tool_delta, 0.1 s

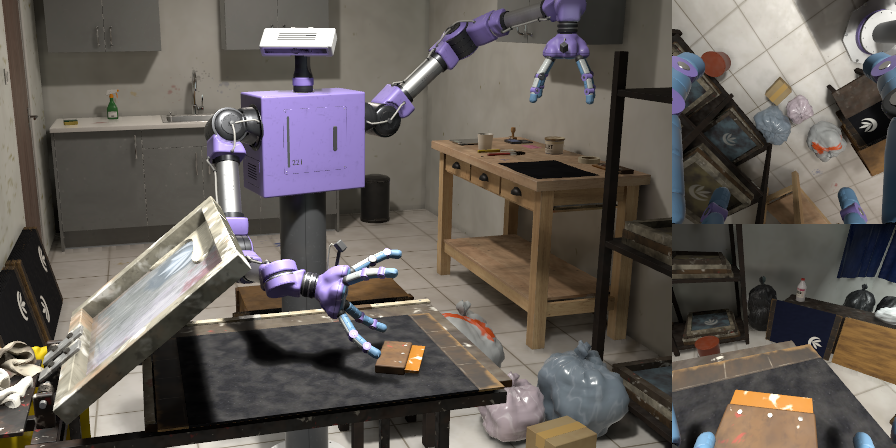R 126 638 1748, 97 18 -14, -23 64 -73, 195, tips 0 -133 163, 133 0 164, -1 134 164, -134 2 164. L 674 217 2373, 0 100 0, -90 0 -44, 195, tips 0 110 179, 110 0 179, 0 -110 179, -110 0 179. Camera 795, 0 25 97, 100 1 0

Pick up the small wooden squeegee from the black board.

R508510497501485489500t500500499i500500500m501499500r500499500 L500500500
